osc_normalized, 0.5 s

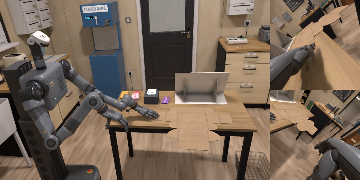R 547 -231 994, 0 0 -100, 100 0 0, 96, tips 17 -13 122, 29 106 123, 6 107 125, -18 107 121. L 679 147 777, 12 0 -99, -99 -3 -12, 29, tips 58 -103 74, 33 -143 96, 6 -155 98, -22 -145 96. Base. Camera 806 -1220 1725, -12 89 -44, 99 9 -8

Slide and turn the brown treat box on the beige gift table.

[0.000, 0.000, 0.000, 0.000, 0.000, 0.000, -1.00, 0.000, 0.000, 0.000, 0.000, 0.000, 0.000, 0.000, 0.000, 0.000, 0.000, 0.000, 0.000, -0.433, -0.161, -0.008, 0.003, 0.006, 0.110, 0.71, 0.000, 0.000, 0.000, 0.000, 0.000, 0.000, 0.000, 0.020, 0.021, 0.001, 0.010, 0.014, 0.000, 0.000, 0.000]
